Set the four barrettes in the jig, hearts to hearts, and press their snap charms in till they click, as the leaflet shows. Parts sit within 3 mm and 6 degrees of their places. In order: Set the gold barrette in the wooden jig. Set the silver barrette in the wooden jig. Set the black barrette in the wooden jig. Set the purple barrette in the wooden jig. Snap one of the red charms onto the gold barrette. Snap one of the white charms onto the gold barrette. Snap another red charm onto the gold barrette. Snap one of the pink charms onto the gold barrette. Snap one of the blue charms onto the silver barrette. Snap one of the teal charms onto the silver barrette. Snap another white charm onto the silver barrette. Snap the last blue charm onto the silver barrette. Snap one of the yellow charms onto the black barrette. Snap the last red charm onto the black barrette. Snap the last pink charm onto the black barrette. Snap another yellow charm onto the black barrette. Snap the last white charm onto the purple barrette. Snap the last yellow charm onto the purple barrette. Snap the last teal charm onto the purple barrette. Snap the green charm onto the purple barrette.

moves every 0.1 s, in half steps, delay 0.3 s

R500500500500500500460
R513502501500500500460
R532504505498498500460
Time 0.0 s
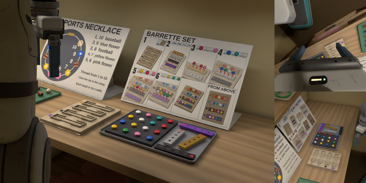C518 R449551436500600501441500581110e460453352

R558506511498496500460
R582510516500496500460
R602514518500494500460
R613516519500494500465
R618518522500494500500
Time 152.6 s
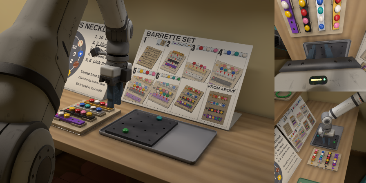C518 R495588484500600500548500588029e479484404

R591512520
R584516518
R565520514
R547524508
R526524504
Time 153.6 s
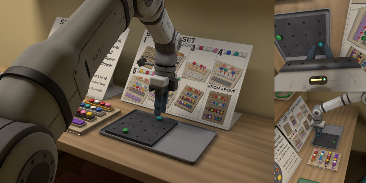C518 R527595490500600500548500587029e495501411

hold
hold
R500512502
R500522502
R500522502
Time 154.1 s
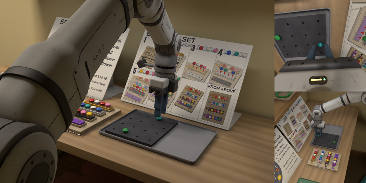C518 R527596490500600500548500587029e496501411

R500512500
hold
hold
hold
R500500500500500500471
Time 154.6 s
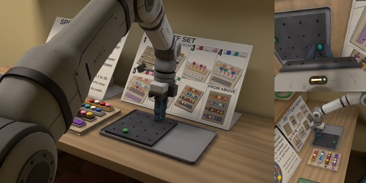C518 R527600491500600500548500587029e496503412

hold
hold
hold
hold
hold
R500496500
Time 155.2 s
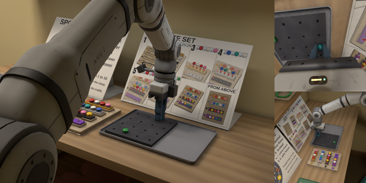C518 R528600491500600500548500587016e496503412

R500486500
R496474499
R473460492
R447452485
R421458477
R405470472
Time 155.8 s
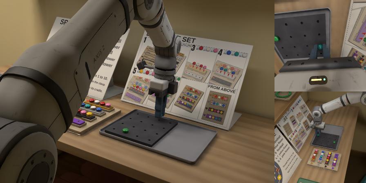C518 R526595490500600500549500587016e494500411

R395482471
R390488470
R390494470
R391496472
R391498472
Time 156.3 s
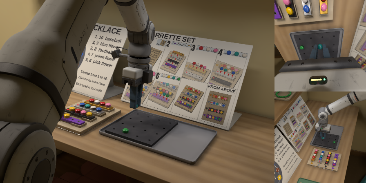C518 R498588482500600500548500588016e481485404

R392500469
R399500472
R408500474
R428504480
R449510485
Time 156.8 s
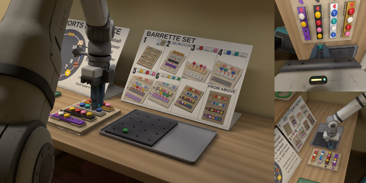C518 R472588475500600500548500587016e467477398

R472516492
R487518497
R496514499
R500508500
hold
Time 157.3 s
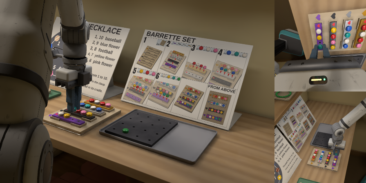C518 R460591472500600500548500588016e462476397

hold
R500500500
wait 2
R500508500
R500518500
R500520500
R500516500
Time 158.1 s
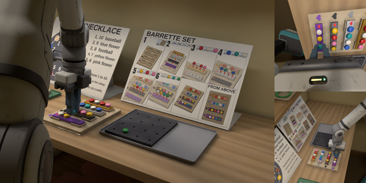C518 R460592472500600500548500588016e462477398

R500516500
R500520500
R502520500
R502524500
hold
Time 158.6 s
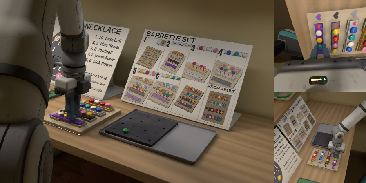C518 R460596472500600500548500588016e462479400

R502522500
R502512500
R502500500
R502498500
hold
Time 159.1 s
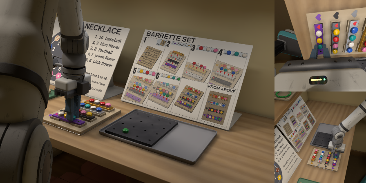C518 R460597472500600500548500588016e462479400

hold
R502498498500500498513
hold
hold
R500498500
R498496500
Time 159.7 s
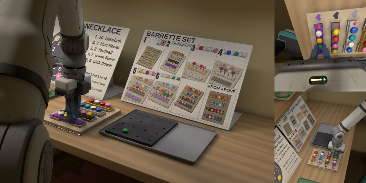C518 R460596472500600500548500588022e462479400

R498484500
R504472499
R523468495
R547470489
R570478484
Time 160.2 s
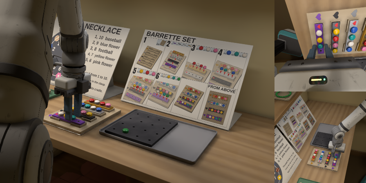C518 R460593472500600500548500588029e462477398

R586486480
R596494478
R597498478
R594506479500502500500
R584514481
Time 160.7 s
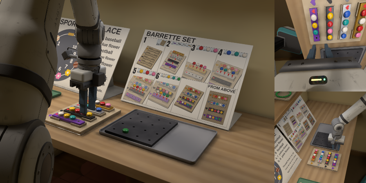C518 R476588468500600500548500588029e471474394

R566522485500500500500
R547524489
R527524494
R512520497
R504514499
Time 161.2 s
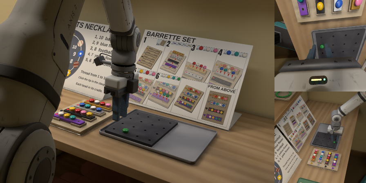C518 R499592463499600500549500587029e480475393

R500508500
hold
hold
hold
R500512500
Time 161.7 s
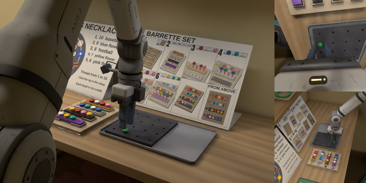C518 R500596463500600500549500587029e481476395

R500522500
R500522500
R500512500
hold
R500502500
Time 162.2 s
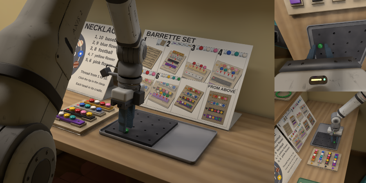C518 R500599463500600500549500587029e482478397

hold
hold
R500500500500500500471
hold
hold
hold
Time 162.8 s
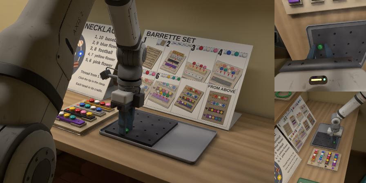C518 R500600463500600500549500587029e482478397

hold
hold
R500496500
R500488500
R496476499
R480460502
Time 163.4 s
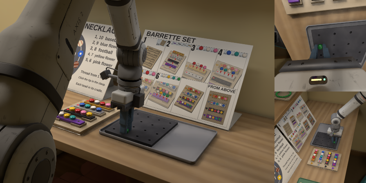C518 R500600463500600500549500587016e482478397

R459452507
R437458512
R423470513
R415482515
R413488516
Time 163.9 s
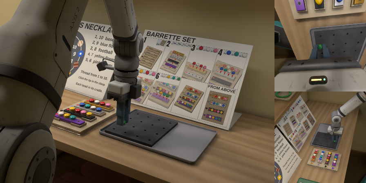C518 R494591464500600500549500587016e477474393

R419494514
R427500513
R443506509
R459512507
R477516505
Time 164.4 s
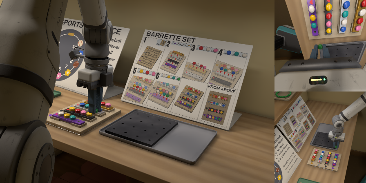C518 R471588468500600500549500587016e467473394

R490516502
R496512501
R500508500
R500504500
hold
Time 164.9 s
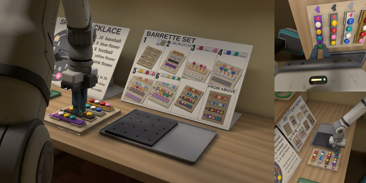C518 R465591469500600500549500587016e464475396

hold
R500508500
R500516500
R500518500
R500516498
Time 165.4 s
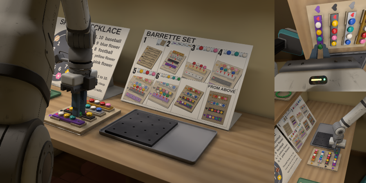C518 R465592469500600500549500587016e464476397

R500516498
R500518500
R500520500
R500524500
R500526500
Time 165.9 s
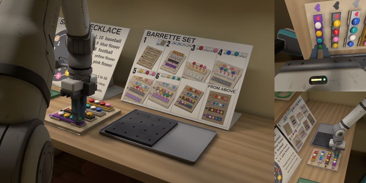C518 R465596469500600500549500587016e464477398

R500522500
R500510500
R500500500
R500496500
hold
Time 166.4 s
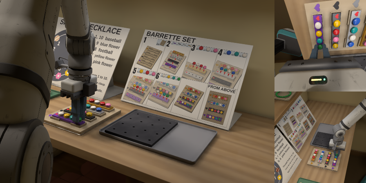C518 R465596469500600500549500587016e464477399

hold
hold
R500500500500500500534
hold
hold
R500498500
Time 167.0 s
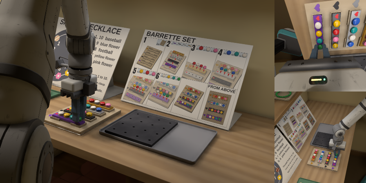C518 R465596469500600500549500587016e464477398

R500486500
R500468502
R499454513
R496446530
R492442553
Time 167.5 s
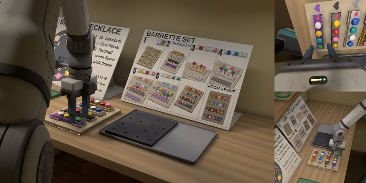C518 R465593469500600500549500587050e464476397

R489440570
R487446579
R489452576
R491464561
R495476542
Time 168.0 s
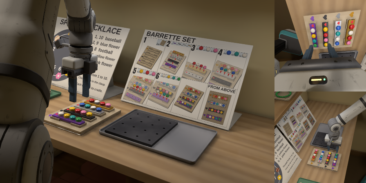C518 R463579482500600500549500587050e463479400

R497486521
hold
R500496500
hold
hold
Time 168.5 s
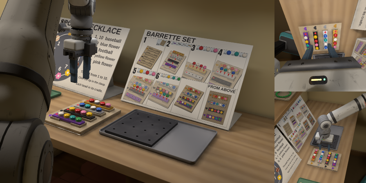C518 R461572493500600500549500587050e462484405

hold
hold
hold
hold
hold
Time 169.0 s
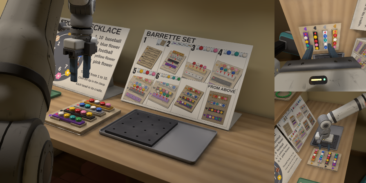C518 R461572493500600500549500587050e462484405

hold
hold
hold
hold
hold
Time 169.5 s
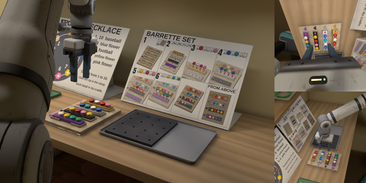C518 R461572493500600500549500587050e462484405

done
